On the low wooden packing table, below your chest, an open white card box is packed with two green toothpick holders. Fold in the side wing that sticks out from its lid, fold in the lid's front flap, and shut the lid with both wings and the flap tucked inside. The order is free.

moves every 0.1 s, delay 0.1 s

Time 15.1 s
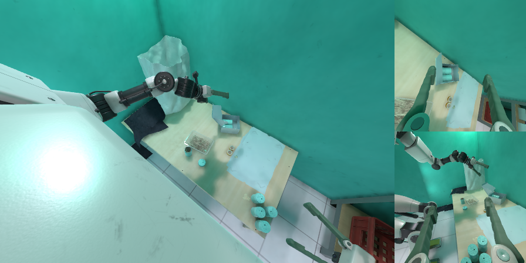C559 R586634246429513569570502571124e640555147 L530641390565564541576443470124e408599332

Re500508489 Le501515510
Re499509489 Le502515511
Re498510489 Le502515511
Re498510489 Le503514512
Re497511489 Le503514512
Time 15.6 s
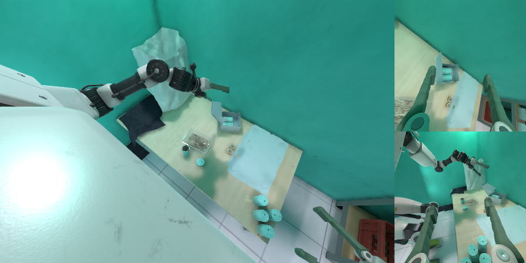C559 R583620242429514569570502571124e637546137 L527627386565564541576443470124e405593334

Re496512489 L500501500e504514513
Re496512489 Le505513514
R500501500e495513489 Le505513514
Re494513489 Le506512514
Re494513489 L500501500e506511514
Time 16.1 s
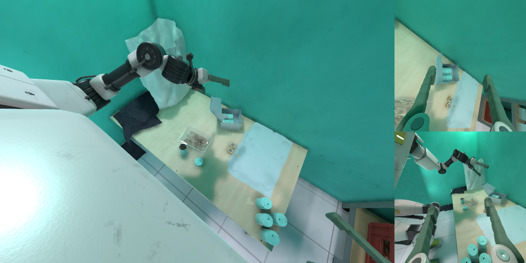C559 R580607238429514569570502571124e632539127 L525613383565564542576443470124e404587337

Re495511491 Le506509513
Re496509493 Le505507510
Re496508495 Le505505508
Re497508496 Le504504508
Re497507497 Le504504507
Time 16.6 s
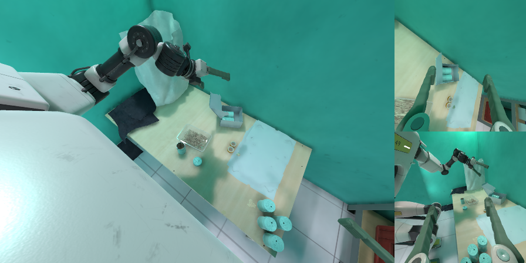C559 R578598236429513569570502571124e628536119 L523605380565564541576443470124e405583341

R500501500e498506497 Le503504506
Re498505498
L500501500
R500501500
Re499503499 Le502502502
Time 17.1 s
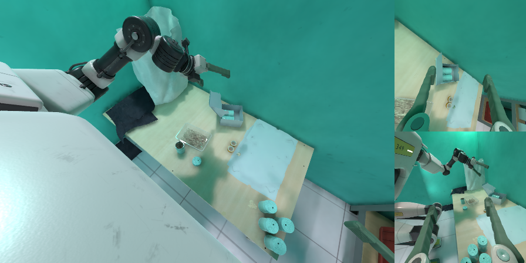C559 R577594235429513569570502571124e625534117 L522600379565564541576443470124e406581343

hold
L501501500
hold
hold
hold
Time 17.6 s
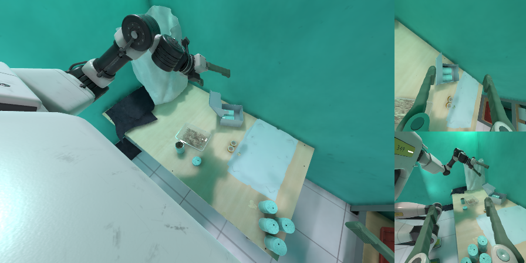C559 R577593234429513569570502571124e625534116 L522600379565564541576443470124e406580343

L502513513497503506460e507486510
L504525526494506513500e516473520
L504529532492507515500e524468522
L503528531492506515500e528470520
L502526530493506514500e532471518
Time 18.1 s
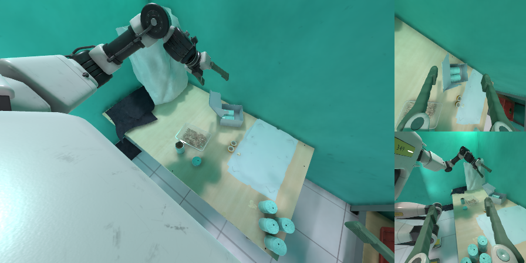C559 R577593234429513569570502572124e625534116 L523610390555578529583454468109e412571350

L502526528493506514500e536472516
L502523525494505513500e538473513
L502520523495504511500e539475510
L502517521495504510500e539477506
L501511513497502507500e528484503
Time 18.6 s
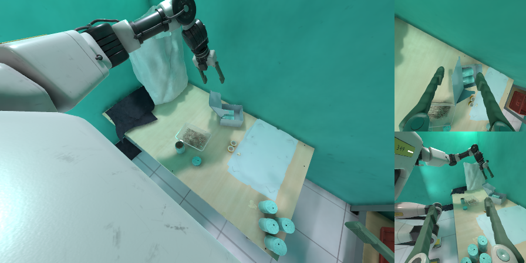C559 R577593234429513569570502572124e625534116 L525623404538592514588469464084e431556358

L500504505
hold
hold
L508516500
L516531501
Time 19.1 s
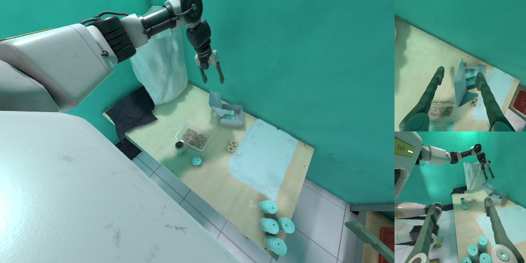C559 R577593234429513569570502572124e625534116 L525625406534593512589472463084e439552359

L519536501
L518532501
L517531500
L518531500
L519527501
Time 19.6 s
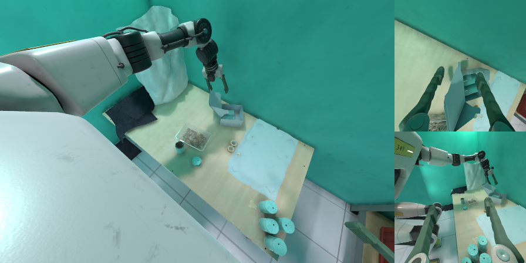C559 R577593234429513569570502571124e625534116 L535643407534594511589473463084e450559356

L518521500501501500500
L514509499503504500500
L511498497505507500500
L508494494507511500500
R500500500 L506495492508514501500
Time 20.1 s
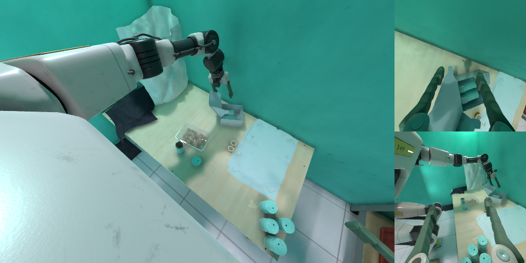C559 R577593234429513569570502571124e625534116 L543649406534593513586475455084e460562352

L504496491508515502500
L504496490509515502500
L502497490509515501500e487498505
L501498490508515501500
L501499490508516502500
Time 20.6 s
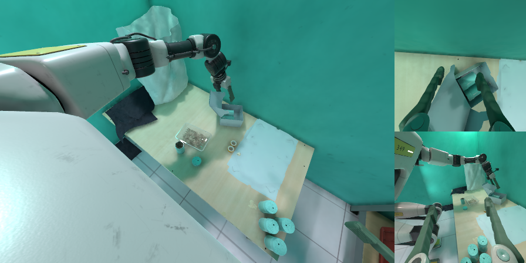C559 R577593234429513569570502572124e625534116 L545647401536591519569487429084e453562354

L500499490509516503500
L500499490509515503500
L500499491509515502500
L499500491508515502500
L498500490508515503500
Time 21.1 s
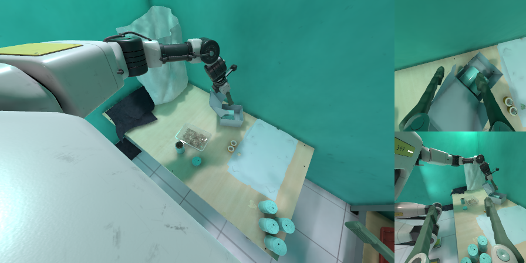C559 R577593234429513569570502571124e625534116 L545647395538590523546504411084e448561355

L498500491509515503500
L498501491509514503500
L496502491509514504500
L497501491508514503500
L498500495505509502500e495495502
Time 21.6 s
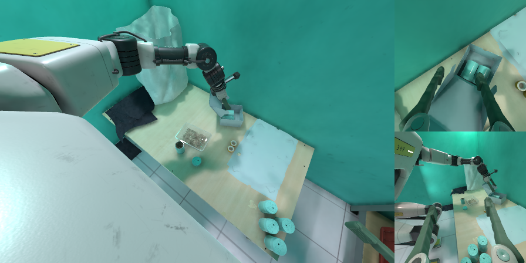C559 R577593234429513569570502571124e625534116 L544647390539588528519522404084e443561356

L498499499
L493489505
L486479509
L479468508
L474462504
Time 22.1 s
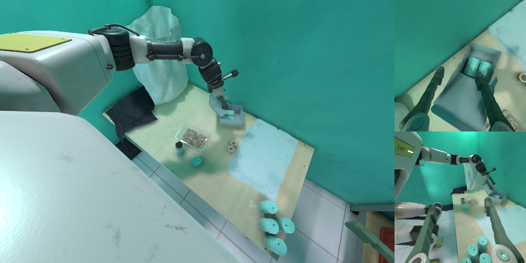C559 R577593234429513569570502571124e625534116 L539641392539588528514525404084e438557357

L473459502500500500500
L472463500500500499460e470478503
L471476495502501497460
L470491490504502495460
L472502487505502493460
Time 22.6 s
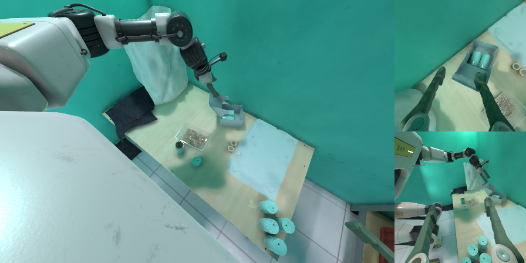C559 R577593234429513569570502572124e625534116 L523623391543585531514527405071e420548359

L476505487506502492460
L485504491504501495460
L495502497501501498463
hold
R500500500
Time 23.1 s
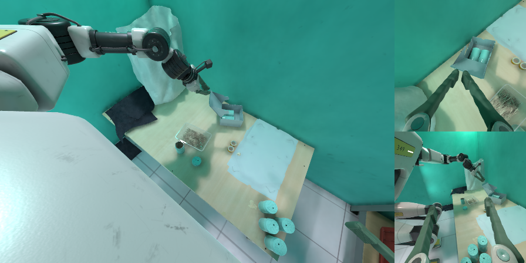C559 R577593234429513569570502571124e625534116 L515625386550579535514533406001e402550354

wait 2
L500500500
hold
L502503499
L506510498500499501500
L508512498
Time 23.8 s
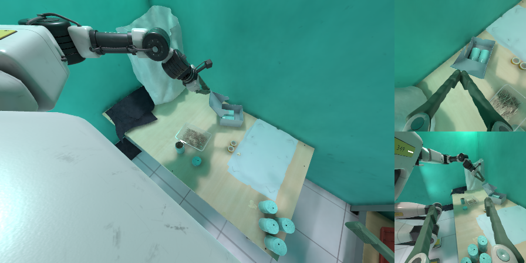C559 R577593234429513569570502571124e625534116 L515625386550579535514532406000e403551354

L507508499500500501500
L507504499
L508502499
L508502499
L509502499
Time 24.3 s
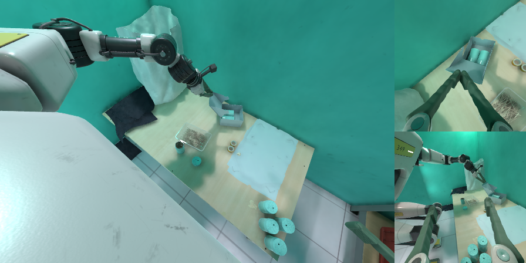C559 R577593234429513569570502571124e625534116 L520629386549580535514532406000e408553355

L508504499
L506505499
L504505499
hold
L497498500
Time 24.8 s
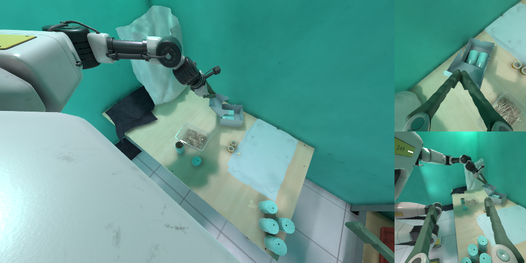C559 R577593234429513569570502571124e625534116 L524631385549580535514532406000e411555355

L490493502
L484496503e484491498
L480507504
L479516504
L481521504
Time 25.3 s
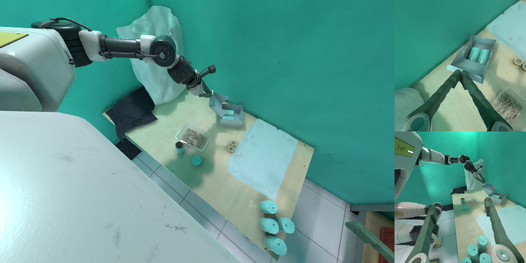C559 R577593234429513569570502571124e625534116 L517631386549580535514533407000e406553354

L490521503
L502520500
L511520498
L515519498
L511514499
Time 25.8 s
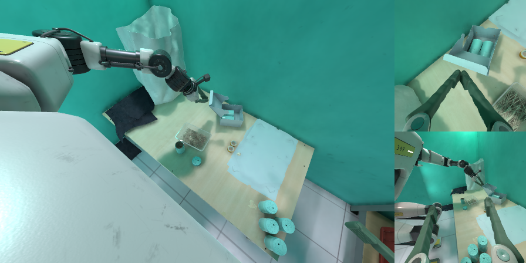C559 R577593234429513569570502571124e625534116 L515642387549580535514532406000e404558352

L505506500
hold
hold
L511489498500500499500
L523480497501501498500
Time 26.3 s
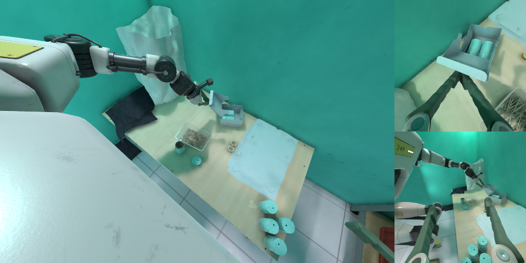C559 R577593234429513569570502571124e625534116 L518646387549580535514532406000e407560353

L530478496501501497500e518495506
L532481496501501496500e519497505
L533486496501501496500e521501504
L534491495501501496500e523505503
L535497495501501496500e524508501
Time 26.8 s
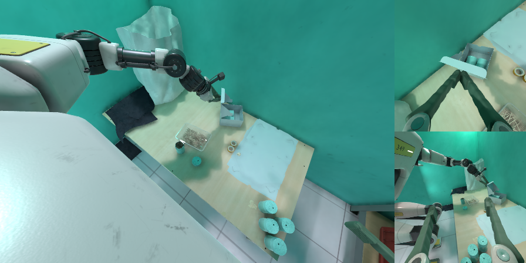C559 R577593234429513569570502572124e625534116 L531637385554576535514533407000e417560355

L536502496502501496500e525510500
L535508495502501496500e525512498
L533513495501501496500e524514496
L530518496501501496500e521516494
L527521496502500496500e519518493
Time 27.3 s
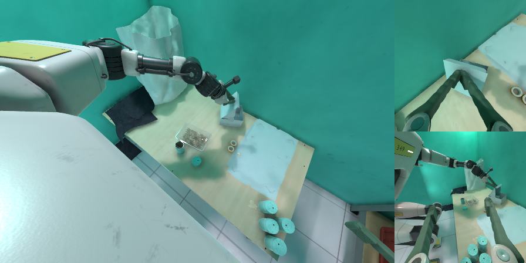C559 R577593234429513569570502571124e625534116 L552639382560571536515534407000e430565355

L522523497502500495500e516518493
L517523498501501496500
L511520499501501497500
L508516499
L505514499
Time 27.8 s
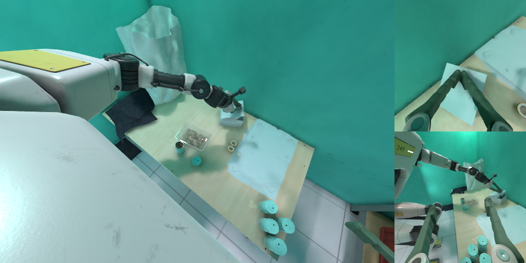C559 R577593234429513569570502571124e625534116 L564650381565566537516535408000e439574351

L504513499
L502512500
L502510499
L500506500
hold
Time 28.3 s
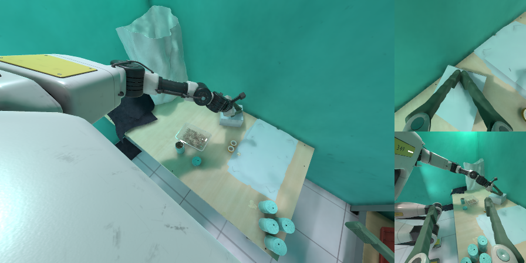C559 R577593234429513569570502571124e625534116 L566657381566566537516535408000e442578349

L499502500
hold
L499500500
L496489498
L491476496500500500540e487487508
L486469493500500500540e480483509
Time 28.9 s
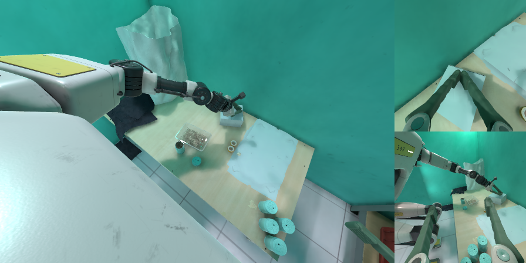C559 R577593234429513569570502572124e625534116 L564654380566566537516536408000e441577349

L481471489500500500540e476485508
L477473487500500500540
L474475486499500500540
L474474486499500500540
L474474486500500500540
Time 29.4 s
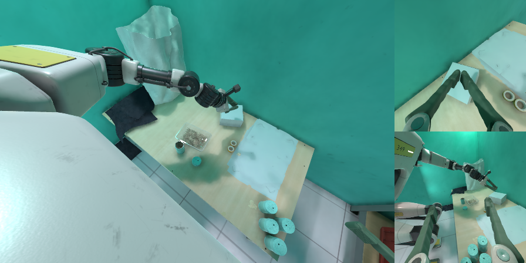C559 R577593234429513569570502571124e625534116 L553638373566566537517535408006e428569353

L474474486500500500540
L476476487500501500540e477483502
L485485492500501501540
L495496497500500501540
L500500500499500500540
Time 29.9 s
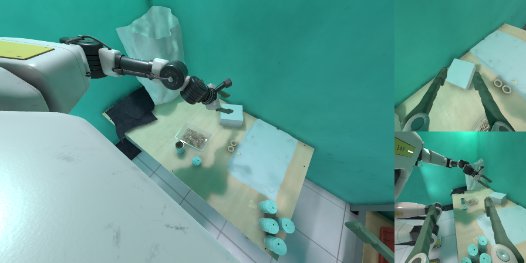C559 R577593234429513569570502572124e625534116 L542627367566566537516536408068e415562354

L501500500499500500540
L500500501500500500527
hold
L500501500
hold
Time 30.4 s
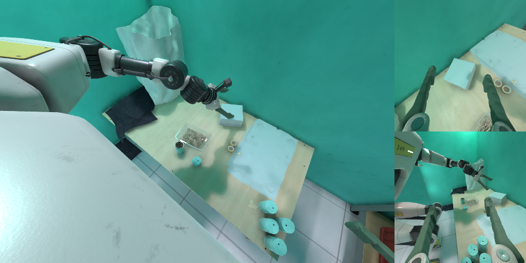C559 R577593234429513569570502571124e625534116 L542628367566566537516535408124e415562354

hold
hold
hold
hold
hold
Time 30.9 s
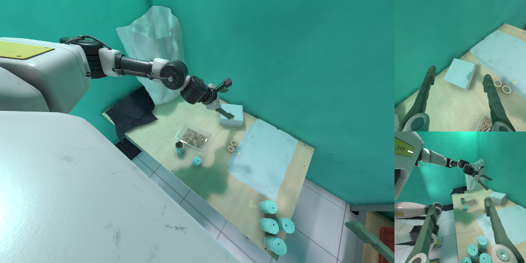C559 R577593234429513569570502571124e625534116 L542628367566566537516535408124e415562354

hold
hold
hold
hold
hold
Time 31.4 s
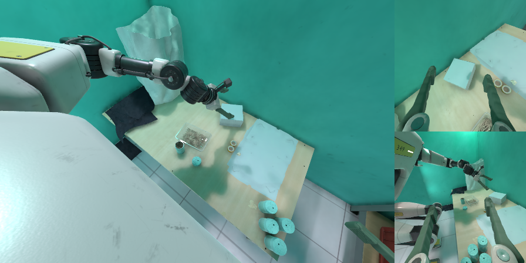C559 R577593234429513569570502571124e625534116 L542628367566566537516535408124e415562354

done
